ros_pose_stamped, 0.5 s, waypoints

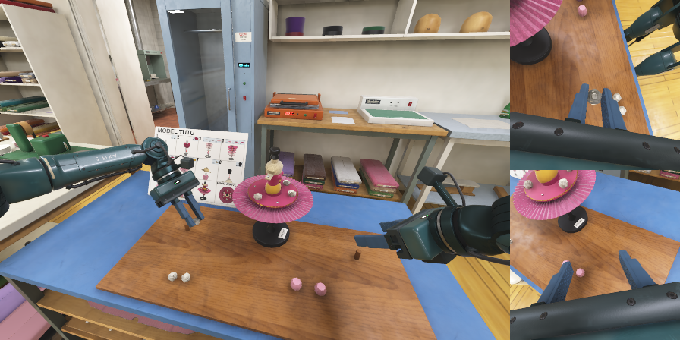R 475 -117 213, 50 50 -70, 71 -71 0, 70. L 455 302 152, -19 -59 -78, -95 30 0, 20. Base. Camera 115 27 527, 83 27 -48, 30 -95 0
right_pose: {position: {x: 0.4746, y: -0.1167, z: 0.2128}, orientation: {x: -0.852, y: -0.354, z: -0.355, w: 0.147}}
right_gripper: {position: 0.0703}
left_pose: {position: {x: 0.4552, y: 0.3023, z: 0.1519}, orientation: {x: 0.560, y: -0.761, z: 0.194, w: 0.266}}
left_gripper: {position: 0.0201}
base: {forward: 0.0000, left: 0.0000, turn_left: 0.000}

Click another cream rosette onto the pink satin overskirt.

right_pose: {position: {x: 0.4757, y: -0.1170, z: 0.2118}, orientation: {x: -0.854, y: -0.355, z: -0.351, w: 0.146}}
left_pose: {position: {x: 0.5846, y: 0.2298, z: 0.2111}, orientation: {x: 0.668, y: -0.668, z: 0.231, w: 0.235}}
left_gripper: {position: 0.0004}
base: {forward: -0.0001, left: 0.0001, turn_left: 0.000}
